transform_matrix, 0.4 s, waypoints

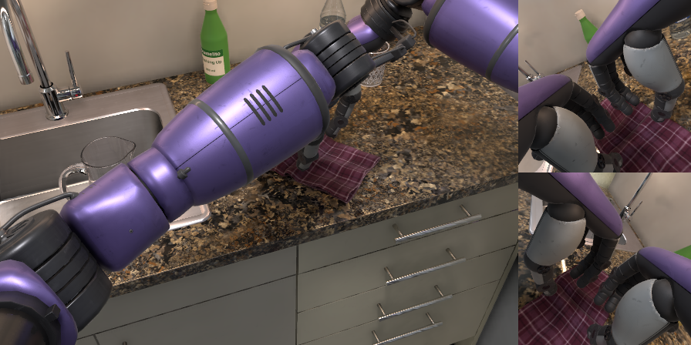R 946 -73 54, -8 7 -99, 52 86 2, 39, tips 27 49 217, 41 115 219, 11 115 219, -17 71 114, -37 69 103. L 874 2 53, 7 -9 -99, -89 -46 -2, 43, tips 27 -47 217, 41 -117 220, 11 -117 220, -17 -71 115, -37 -68 104. Camera 113 202 713, 73 -13 -67, -21 -98 -4
right matrix: -0.853 0.516 -0.077 0.946 0.512 0.856 0.068 -0.073 0.101 0.018 -0.995 0.054; gripper: 0.039; thumb: 0.027 0.049 0.217; index: 0.041 0.115 0.219; middle: 0.011 0.115 0.219; ring: -0.017 0.071 0.114; little: -0.037 0.069 0.103
left matrix: 0.460 -0.886 0.065 0.874 -0.882 -0.464 -0.088 0.002 0.108 -0.017 -0.994 0.053; gripper: 0.043; thumb: 0.027 -0.047 0.217; index: 0.041 -0.117 0.220; middle: 0.011 -0.117 0.220; ring: -0.017 -0.071 0.115; little: -0.037 -0.068 0.104

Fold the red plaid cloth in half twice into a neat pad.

right matrix: -0.858 0.508 -0.080 0.943 0.504 0.861 0.067 -0.074 0.102 0.017 -0.995 0.029; gripper: 0.043; thumb: 0.027 0.047 0.218; index: 0.041 0.117 0.219; middle: 0.011 0.117 0.219; ring: -0.017 0.071 0.116; little: -0.036 0.068 0.104
left matrix: 0.460 -0.886 0.065 0.873 -0.881 -0.464 -0.088 0.001 0.108 -0.016 -0.994 0.029; index: 0.041 -0.116 0.220; little: -0.036 -0.068 0.104
